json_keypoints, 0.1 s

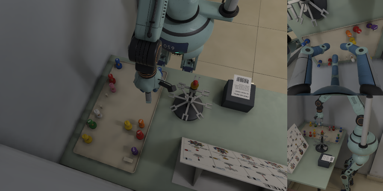R 438 -8 995, -2 -1 -100, 74 -68 -1, 32, tips 0 -24 147, 21 12 146, -21 12 146. Base. Camera 770 129 1677, -41 -20 -89, -32 95 -7
{"arm": {"points": [440.9, -7.4, 1114.8, 418.8, 9.4, 995.2, 457.4, -26.2, 994.6], "thumb": [0.0, -24.4, 146.7], "index": [20.7, 12.1, 146.4], "middle": [-21.1, 12.2, 146.5]}, "base": [0.0, 0.0, 0.000]}

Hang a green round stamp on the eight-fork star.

{"arm": {"points": [466.2, -45.5, 1094.4, 445.6, -28.7, 974.5, 481.1, -67.0, 974.4], "thumb": [0.0, -24.5, 146.7], "index": [20.8, 12.2, 146.4], "middle": [-21.5, 11.9, 146.5]}}
